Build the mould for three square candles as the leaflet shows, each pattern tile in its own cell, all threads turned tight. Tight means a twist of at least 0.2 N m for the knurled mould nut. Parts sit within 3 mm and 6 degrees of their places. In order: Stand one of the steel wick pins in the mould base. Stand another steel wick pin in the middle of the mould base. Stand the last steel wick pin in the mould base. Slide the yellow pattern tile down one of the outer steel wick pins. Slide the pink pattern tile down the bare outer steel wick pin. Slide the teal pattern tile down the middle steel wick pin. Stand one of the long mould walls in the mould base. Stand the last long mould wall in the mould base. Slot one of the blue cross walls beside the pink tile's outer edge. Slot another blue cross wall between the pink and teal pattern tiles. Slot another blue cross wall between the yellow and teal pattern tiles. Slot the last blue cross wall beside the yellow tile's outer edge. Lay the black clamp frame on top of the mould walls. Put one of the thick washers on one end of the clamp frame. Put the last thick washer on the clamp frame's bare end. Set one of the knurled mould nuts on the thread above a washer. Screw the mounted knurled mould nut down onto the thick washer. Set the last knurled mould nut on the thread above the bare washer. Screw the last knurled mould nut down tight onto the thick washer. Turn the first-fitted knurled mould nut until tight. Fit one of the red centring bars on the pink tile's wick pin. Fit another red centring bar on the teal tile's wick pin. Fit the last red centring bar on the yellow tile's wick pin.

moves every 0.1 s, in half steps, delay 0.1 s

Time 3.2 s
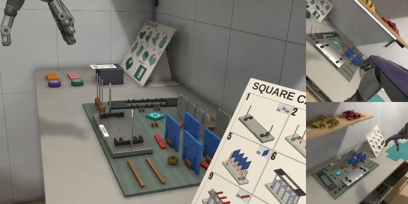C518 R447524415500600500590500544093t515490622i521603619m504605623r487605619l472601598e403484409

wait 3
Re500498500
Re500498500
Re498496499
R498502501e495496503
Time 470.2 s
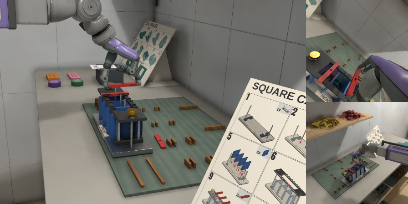C518 R481563481498600499594502535049t515500622i516595621m507532573r492529566l483531558e435512454

hold
R499502498
hold
hold
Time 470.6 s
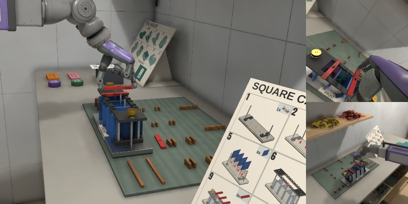C518 R479564480497600499594503533049t515500622i516595621m507532573r492529566l483531558e435512454

hold
R501502504
R501504513
R502508523
R503510528502502499500
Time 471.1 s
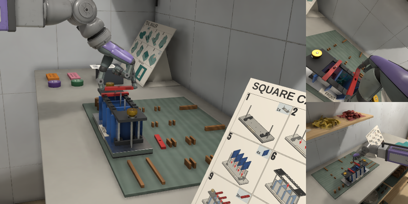C518 R480566483497600499594503533049t515500622i516595621m507532573r492529566l483531558e435513457

R504512524t501507500i500494501r500500498
R504512517
R502512509
R500510502t500507501i500492502
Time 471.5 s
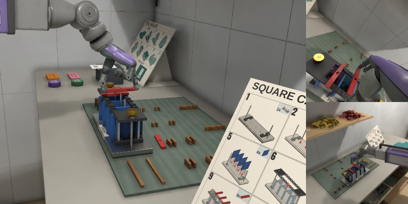C518 R481568487497600500595503532048t515501622i516596621m507532573r492529566l483531558e436516460

R499508498
R499506498
R500502498
hold
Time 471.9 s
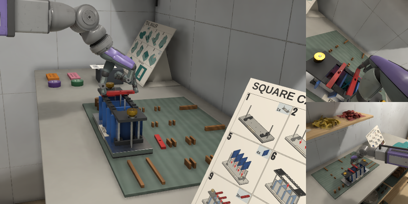C518 R481570488497600500595502532049t515499622i516594621m507532573r492529566l483531558e436517460

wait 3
R499502496
R499508496
R498512491502498499500
R497514489
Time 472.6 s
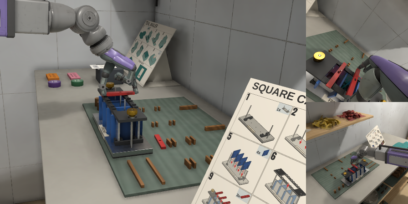C518 R480572487498600500595502533049t515499622i516594621m507532573r492529566l483531558e436518460

R497514489502500499500
R498512493
R500508498
R500506498
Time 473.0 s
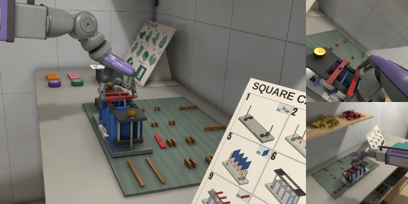C518 R480574486498600501595501533049t515499622i516594621m507532573r492529566l483531558e435521458

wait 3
Rt500504500i500497500r500500499
Rt499500500i500499500r500500501l500500501
Rt500499500i500501500r499500500l500500499
Rr500500499l500500499
Rt500499500i500501500r500500499l501500500
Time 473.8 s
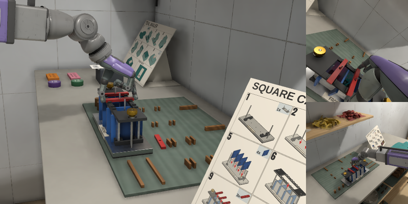C518 R480575486498600501595501533051t515498622i516596621m507532573r492529566l483531558e435521458

Rt500499500i500501500l500500501
Rt500495500i500505499m500500501r500500501
Rt500495500i500505498m500501507r500501504l500500506
Rm500502509r499501506l500500508
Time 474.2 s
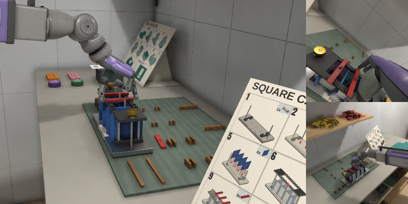C518 R480575486498600501595501533057t515493622i516600620m507532575r492529567l482531559e435521458

Rt500499500m500503509r499501506l500501506
R499496498m500503507r499502505l500500503
R499490498m500502505r500501503l500501502
R500478498r500501503l500501502
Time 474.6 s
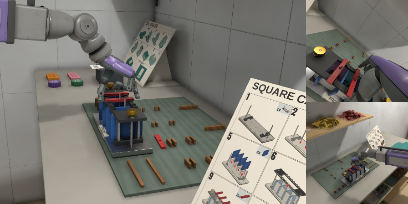C518 R480574486498600501595501532061t515492622i515601619m507536585r491531575l482531565e435521458

R500466500l500501502
R500462500r500500502l500501505
R499464498l500500504
R499474498r500500501l500500502
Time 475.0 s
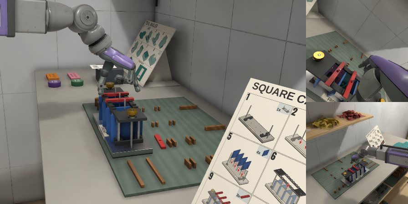C518 R480567486498600501595501532061t515492622i515601619m507536586r491531578l482532570e435515458

R499488498l500500501
R500496498
hold
hold
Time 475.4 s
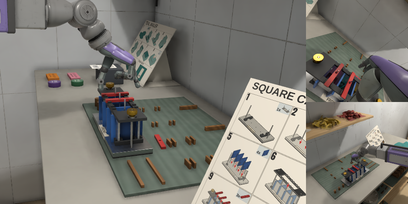C518 R480566486498600501595501533061t515492622i515601619m507536586r491531578l482532570e435514458

hold
R503498497500496500500
R505496495500490500500
R513496491500480500500
R519494488500472500500
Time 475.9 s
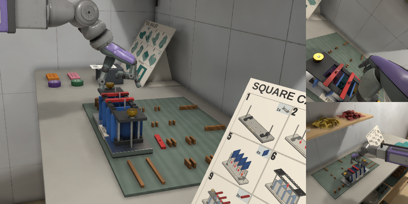C518 R481566485498600501592501539061t515492622i515601619m507536586r491531578l482532570e437514456

R526494488500466500500
R526494486500464500500
R527494484500462500500
R527494484500462500500
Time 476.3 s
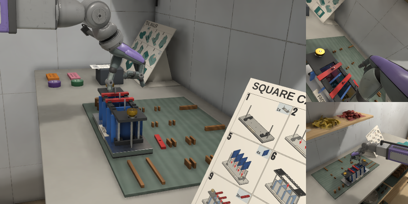C518 R487565483498600500579502561061t515492622i515601619m507536586r491531578l482532570e446513451

R529494485500462500500
R528496487500462500500
R529500485500462500500
R526506486500462500500
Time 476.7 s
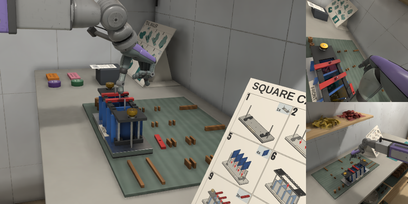C518 R493565480498600499558502582061t515492622i515601619m507536586r491531578l482532570e457513446

R526510486500462500500
R526514486500462500500
R527516484500460500500
R527518484500462500500
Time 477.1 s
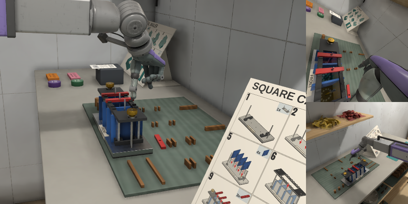C518 R498568478499600498537502593061t515492622i515601619m507536586r491531578l482532570e468515442

R528520487500462500500
R528524487500462500500
R527534484500462500500
R526544486498462500500
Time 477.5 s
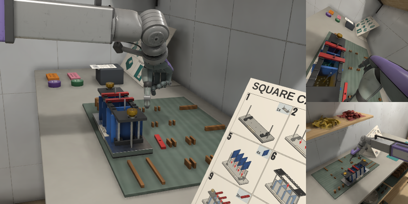C518 R504573475500600498510502599061t515492622i515601619m507536586r491531578l482532570e481520440

R526554486498462500500
R526562486498462501500
R522562487500468500500
R517556490500476500500
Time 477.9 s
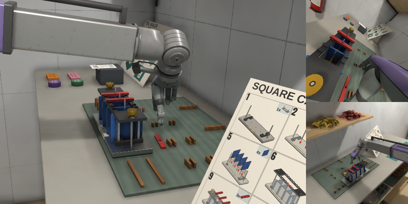C518 R509585473500600497484503599061t515492622i515601619m507536586r491531578l482532570e493531440

R510540494500484500500
R505524497
R500510498500498500500
hold
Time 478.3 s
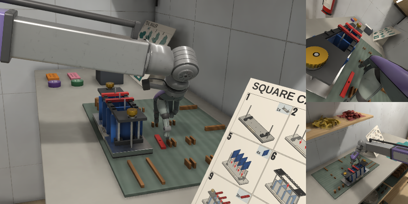C518 R511592472500600497477503597061t515492622i515601619m507536586r491531578l482532570e497536440

hold
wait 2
R499504498
R499514498
R499526498
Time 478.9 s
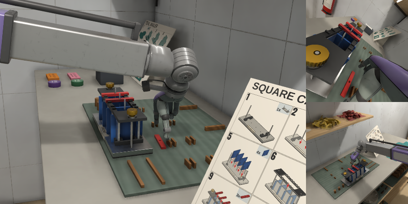C518 R511593472500600497477503597061t515492622i515601619m507536586r491531578l482532570e497537440

R497534497
R496534499
R498528500
R498518500
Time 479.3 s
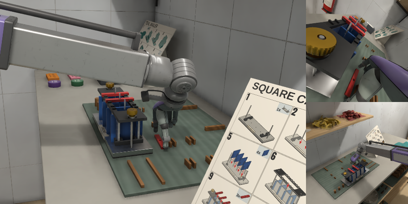C518 R511600472500600497477503597061t515492622i515601619m507536586r491531578l482532570e497543440

R499510498
hold
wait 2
Rt501503500i500497501
Rt501505500i500496501
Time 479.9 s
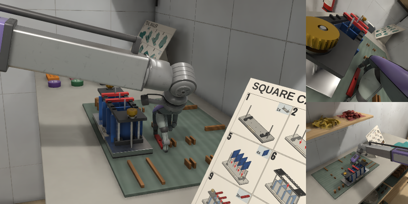C518 R511601472500600497477503597061t515492622i515601619m507536586r491531578l482532570e497544440

Ri500496501
Rt500505500i500496501
Rt500505500i500499500
Rt500505500
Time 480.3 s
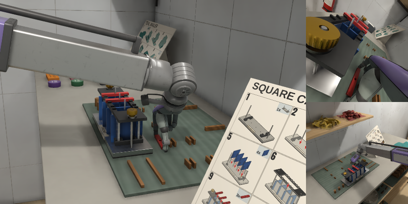C518 R511601472501600497477503597056t515496622i515598620m507536586r491531578l482532570e497544440

Rt500505500
Rt500505500i500501500
Rt500505500
Rt500505500
Rt500505500i500498501
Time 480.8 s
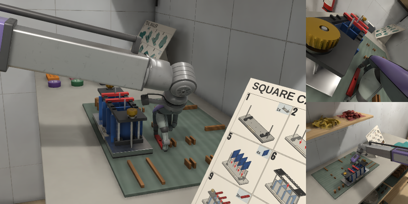C518 R511601472501600496477504597054t515498622i515598620m507536586r491531578l482532570e497544440

Rt500505500i500497501
Rt500505500i500496501
Rt500505500i500495501
hold
Ri500498501r500500499
Rt500509501i500494502m500499496r500499496l501499497
Rm500498496l502499496
Rm500498496r500499496
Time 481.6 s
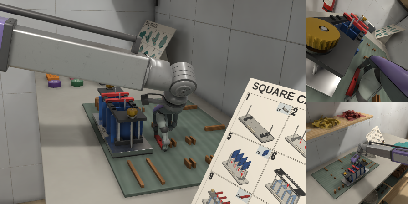C518 R511601472501600497477504597052t515499622i515595621m507535584r491531576l482532568e497544440

Rt500510500i500494501m500498496r500499496l502500496
Rm500498496r500499496l501499496
Rm500499496r500499496l501499496
Rm500499496r500499496l501500497
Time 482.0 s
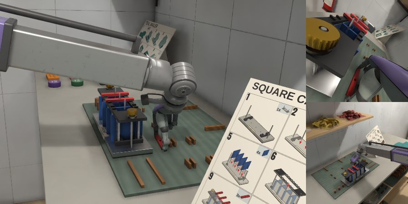C518 R511601472501600497477503597050t515499622i515595621m507533579r492530572l483531563e497544440

Rm500499496r500499496
R498498500
R498490500m500500497r500500496l500500499
R498472500
